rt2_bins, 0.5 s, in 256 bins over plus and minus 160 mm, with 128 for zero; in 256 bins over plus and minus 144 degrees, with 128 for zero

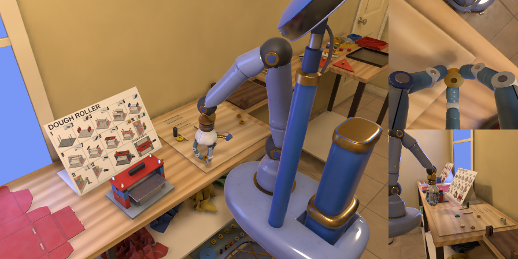R 329 110 59, 0 0 -100, -13 99 0, 20, tips 0 -18 146, 16 9 146, -16 9 146. Base. Camera -396 796 909, 62 -53 -58, -66 -75 -1

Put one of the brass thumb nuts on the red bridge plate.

0 137 169 169 128 128 158 246 128 129 128 128 128 128 129 128 127 128 128 128
